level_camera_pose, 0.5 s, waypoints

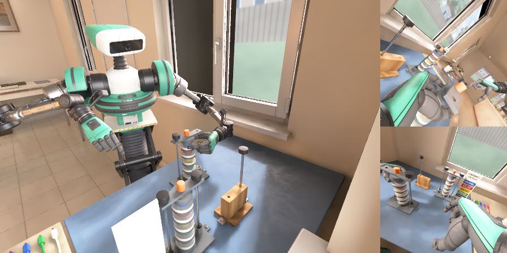R -288 349 616, 25 94 22, 68 -1 -74, 49, tips 15 3 124, 15 90 125, 6 44 75, -10 40 66, -22 39 59. L -19 388 701, -99 6 -12, -12 -2 99, 35, tips 15 -13 125, 15 -80 126, 7 -45 62, -10 -42 56, -22 -41 51. Base. Camera 583, -2 41 91, 100 5 0
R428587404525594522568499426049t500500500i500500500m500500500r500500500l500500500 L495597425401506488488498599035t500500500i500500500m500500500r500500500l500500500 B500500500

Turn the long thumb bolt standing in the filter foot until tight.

Rr500500499 L495598425400505494494498600020t502488499i500511499
